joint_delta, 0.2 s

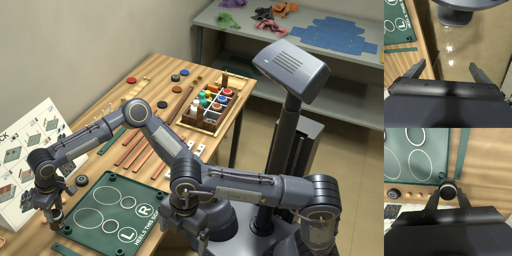R joints 63 29 47 72 -41 81 53, 435 -533 134, 0 -1 -100, 93 36 0, 43. L joints -46 33 10 64 -17 100 54, 370 -72 321, 0 0 -100, 0 100 0, 110. Torso joints 447. Base. Camera 873 270 1175, -65 -43 -63, -59 81 5

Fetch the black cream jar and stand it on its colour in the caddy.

R584383537634574464434491 L500500500500500499500500 B500500500
